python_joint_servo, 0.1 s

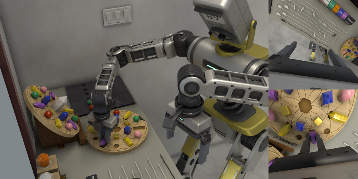R joints 70 45 -79 92 -104 88 20, 475 -228 842, -1 0 -100, -43 90 0, 22. L joints 128 38 -109 83 -62 98 -137, 470 210 1130, 0 0 -100, 0 -100 0, 110. Torso joints 387. Base. Camera 931 624 1728, -49 -67 -56, -80 60 -3
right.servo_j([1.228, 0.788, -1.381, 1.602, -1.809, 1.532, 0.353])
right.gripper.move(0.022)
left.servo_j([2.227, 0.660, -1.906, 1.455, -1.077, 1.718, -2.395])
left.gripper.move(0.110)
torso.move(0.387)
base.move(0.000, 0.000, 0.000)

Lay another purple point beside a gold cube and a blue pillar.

right.servo_j([1.218, 0.786, -1.385, 1.593, -1.817, 1.519, 0.345])
right.gripper.move(0.000)
